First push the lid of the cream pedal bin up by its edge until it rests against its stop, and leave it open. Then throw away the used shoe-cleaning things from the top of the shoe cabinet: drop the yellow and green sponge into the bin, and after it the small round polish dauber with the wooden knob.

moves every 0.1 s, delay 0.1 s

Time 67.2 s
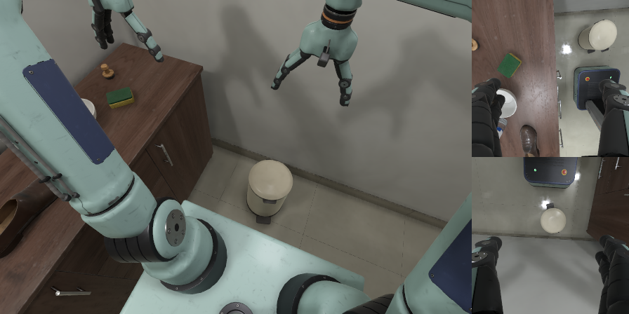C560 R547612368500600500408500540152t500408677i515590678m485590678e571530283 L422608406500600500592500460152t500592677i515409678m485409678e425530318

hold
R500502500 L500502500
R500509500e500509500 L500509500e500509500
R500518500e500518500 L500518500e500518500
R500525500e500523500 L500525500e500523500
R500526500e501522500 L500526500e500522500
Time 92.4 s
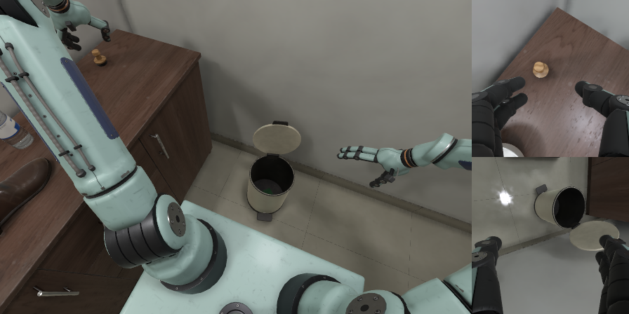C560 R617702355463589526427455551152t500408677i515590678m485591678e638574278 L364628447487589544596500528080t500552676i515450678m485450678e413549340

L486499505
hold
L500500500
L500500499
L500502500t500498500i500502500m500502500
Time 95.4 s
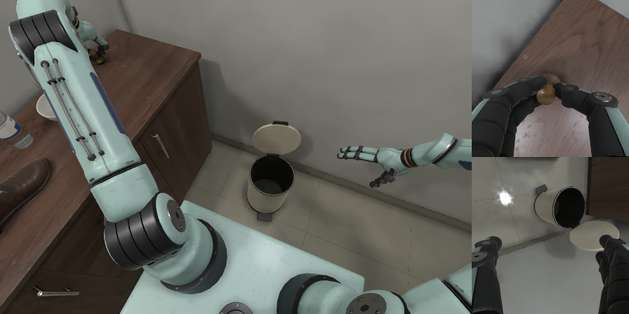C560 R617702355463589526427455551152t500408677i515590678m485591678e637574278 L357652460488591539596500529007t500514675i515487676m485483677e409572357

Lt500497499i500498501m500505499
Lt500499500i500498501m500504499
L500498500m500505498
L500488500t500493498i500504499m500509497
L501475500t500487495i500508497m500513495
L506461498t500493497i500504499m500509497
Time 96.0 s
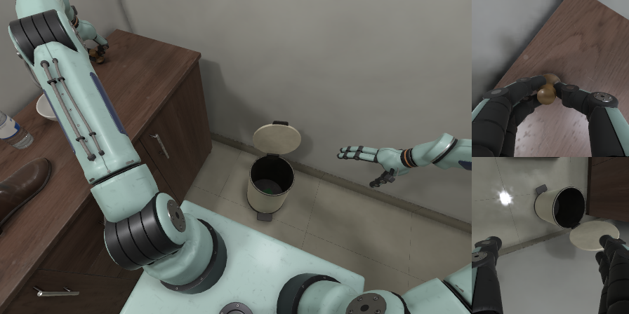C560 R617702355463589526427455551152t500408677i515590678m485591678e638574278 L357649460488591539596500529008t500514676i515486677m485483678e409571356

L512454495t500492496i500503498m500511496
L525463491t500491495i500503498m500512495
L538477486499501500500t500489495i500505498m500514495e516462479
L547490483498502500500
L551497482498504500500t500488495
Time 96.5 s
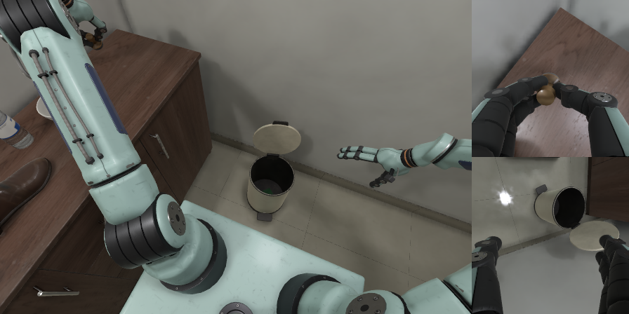C560 R617702355463589526427455551152t500408677i515590678m485591678e637574278 L370632455488591539596500528006t500514675i515488676m485483677e416554347

L553502481498505500500m500515494
L553503481497505500500
L553502481496505500500t500487494i500505498
L552502481496505501500t500485493i500507498m500517493
L552503481496506500500i500506498
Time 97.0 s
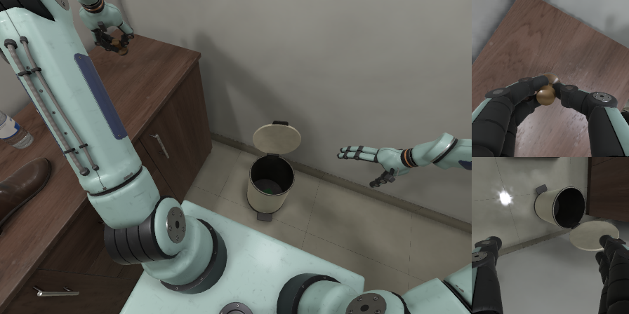C560 R617702355463589526427455551152t500408677i515590678m485591678e637574278 L397633445491593536598502519005t500513675i515488676m485483677e426540337

L553503481496507500500t500489495i500502499m500514494
L553503481496507500500t500488495i500503499m500516494
L553502481496507500500m500515494
L553502481496507500500t500489495i500502499
L552503481496507500500t500490496i500501499m500514495
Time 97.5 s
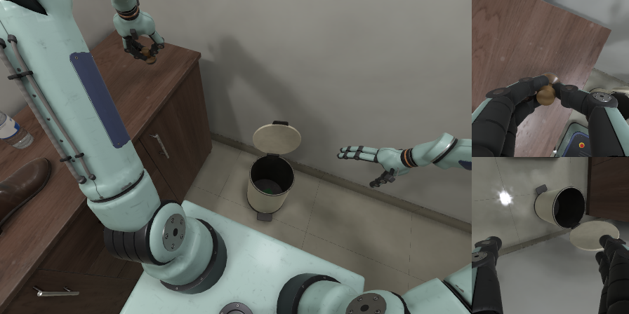C560 R617702355463589526427455551152t500408677i515590678m485591678e637574278 L425634435494595531600504507005t500513675i515489676m485483677e433534330

L552503482496508500500
L552504482496508500500
L553507481496508501500
L552510481495508501500
L551513481495508500500
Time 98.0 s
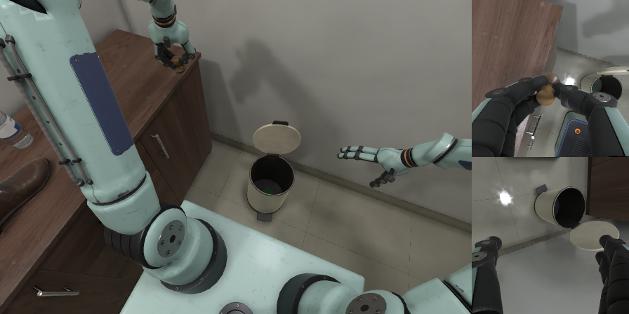C560 R617702355463589526427455551152t500408677i515590678m485591678e637574278 L453637425497597526600506493005t500513675i515488676m485483678e440531329

L550516482495508500500
L549519482496508500500e514504510
L548523482496509500500
L545527483496508500500
L544530483496508500500
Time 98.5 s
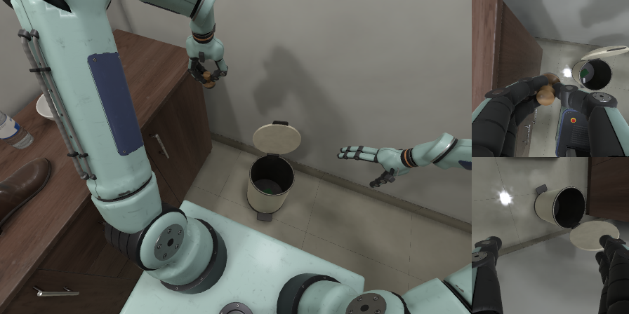C560 R617702355463589526427455551152t500408677i515590678m485591678e637574278 L479647415499598518597505477005t500513675i515488676m485483678e448533334

L542533484496508500500
L540536484496508500500
L537539485496508500500i500503499m500515494
L535540486497508500500t500488494i500504498m500517493
L533542487497507500500t500486493i500506498m500518492
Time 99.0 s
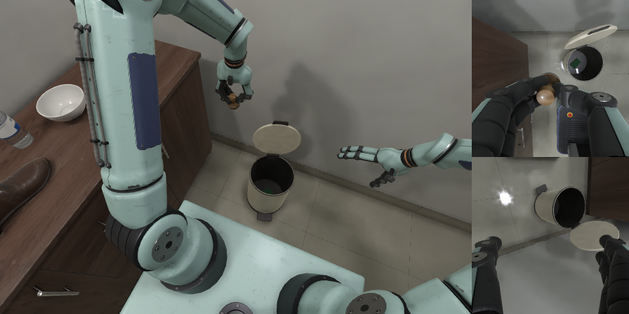C560 R617702355463589526427455551152t500408677i515590678m485591678e637574278 L500666407500599511593504463005t500513675i515488676m485483677e462541344

L531544487497507500500t500485493m500519492
L529546488497507500500t500483492i500507497m500521491
L529546487497506500500e526528521
L529546487497506500500e526530520
L529546488498506500500e528531517
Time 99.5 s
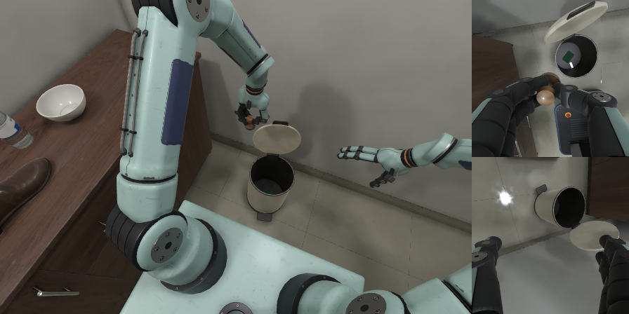C560 R617702355463589526427455551152t500408677i515590678m485591678e637574278 L517690400500600505588502452005t500513675i515489676m485484677e477555355

L529546488498506500500
L529545487498505500500
L528546488498504499500
L527547489498504499500
L525548490
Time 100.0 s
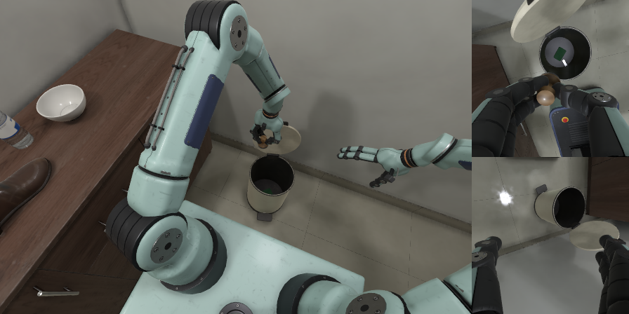C560 R617702355463589526427455551152t500408677i515590678m485591678e637574278 L532715393500600500583500444005t500513675i515489676m485484677e493575362

L523549490
L521551492i500506498
L518552494e524546502
L514553495501500500500e518548503
L512554497e517551501
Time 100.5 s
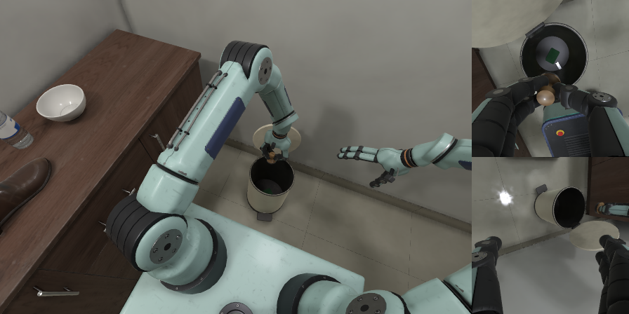C560 R617702355463589526427455551152t500408677i515590678m485591678e637573278 L543741389500600499582500443005t500513675i515488676m485484677e506598364

L509555499e513550499
L506555500e509553499
L503550501
L502544501t500484493
L501534502
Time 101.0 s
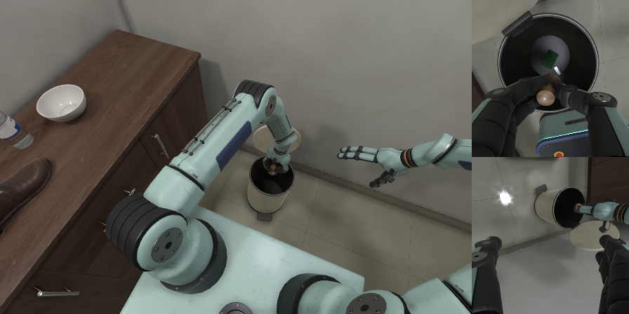C560 R617702355463589526427455551152t500408677i515590678m485591678e637574278 L547770388499600499582500443005t500513675i515488676m485484677e511626363

L500527501
L500515501
L500506501t500486494i500504499m500518493
Lt500491496i500500501m500514494
Lm500515494
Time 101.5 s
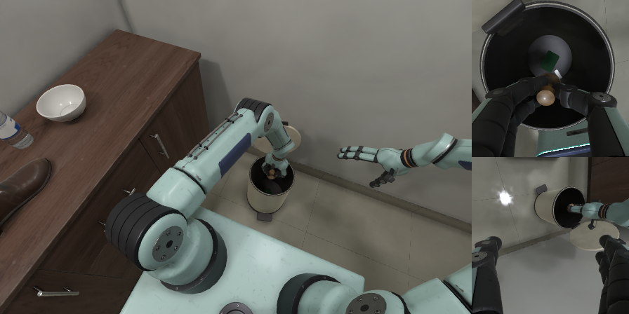C560 R617702355463589526427455551152t500408677i515590678m485591678e637574278 L547780389500600500582500443005t500513675i515488676m485484677e510634362

Lt500492497m500513495
L500499500t500497499m500506498
L500498500t500500499m500499500
Lt500500499i500499500
L500498500t500500499m500499500
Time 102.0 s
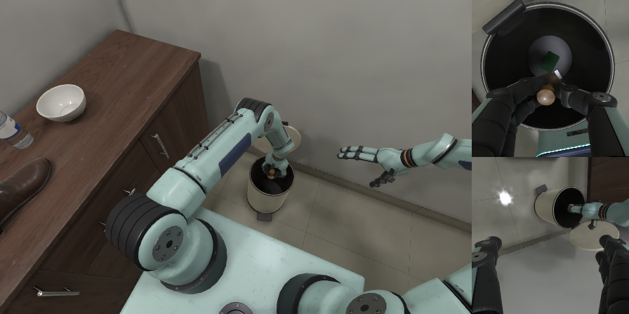C560 R617702355463589526427455551152t500408677i515590678m485591678e637574278 L547779389500600500582500443007t500515675i515488677m485483678e511633362

Lt500501500i500498500
L500498500t500502500i500497500m500498500
L499491500t500507501i500491500m500494500
L500481500t500513501i500485500m500489500
L500468500t500514501i500485501m500488500
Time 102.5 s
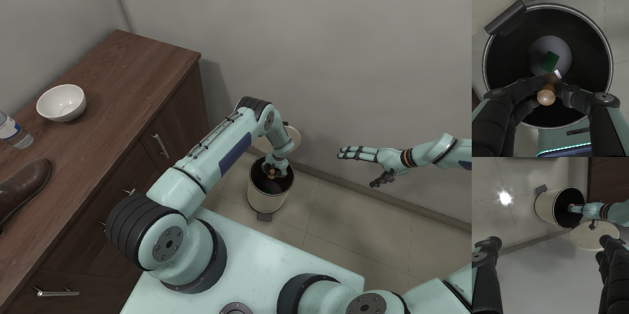C560 R617702355463589526427455551152t500408677i515590678m485591678e637574278 L547776389500600500582500443017t500520676i515482677m485478678e511629362

L499459499t500513500i500487501m500488500
L497453499t500511500i500489501m500489500
L495452498t500511500i500489500m500489500e491452503
L492451497t500511500i500488500m500488500
L489452496t500512500i500488500m500488500
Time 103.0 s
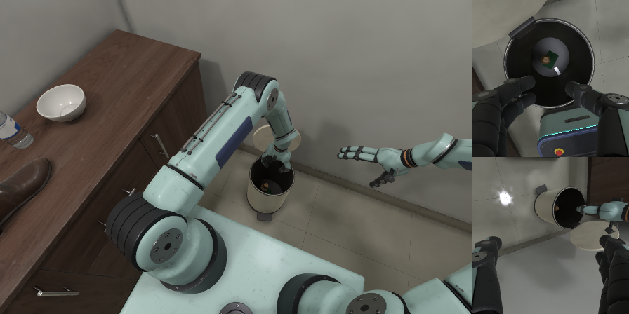C560 R617702355463589526427454551152t500408677i515590678m485591678e637574278 L545754388500600501582500443055t500539676i515463678m485461678e508604363

L487452494t500512500i500488500m500488500
L484454493t500512500i500488500m500488500
L483456493t500511500i500488500m500488500
L483460493t500511500i500488500m500488500
L485468495t500511500i500488500m500489500
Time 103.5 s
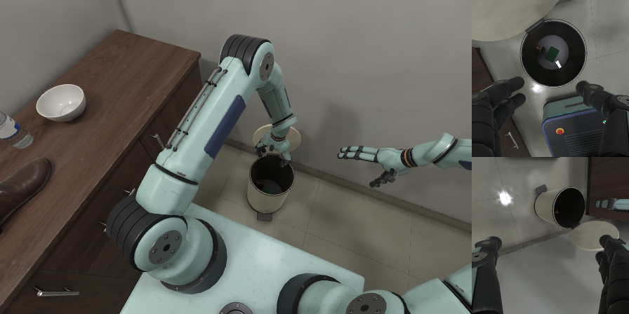C560 R617702355463589526427454551152t500408677i515590678m485591678e637574278 L538729385501600501582500443091t500557676i515445678m485442678e501580360

L489477496t500512500i500488500m500489500
L494487498t500512500i500489500m500489500
Lt500513500i500489500m500489500
Lm500493500
Lt500505500m500497500
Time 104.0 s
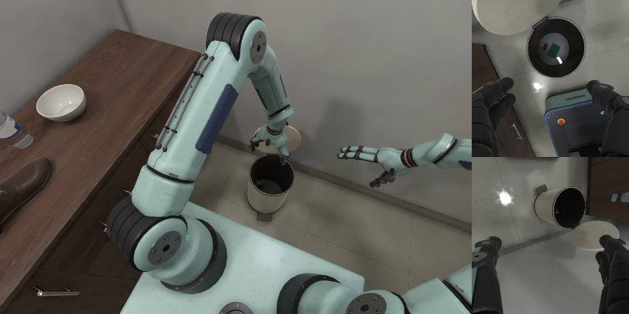C560 R617702355463589526427454551152t500408677i515590678m485591678e637574278 L534721384500600500582500443127t500575677i515427678m485425678e498574359

Lt500501500
Lt500499500
hold
hold
hold
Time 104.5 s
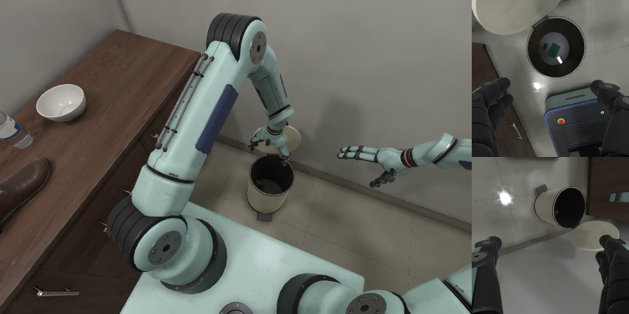C560 R617702355463589526427455551152t500408677i515590678m485591678e637574278 L534721384500600500582500443130t500577677i515425678m485424678e498574359

hold
hold
hold
hold
hold
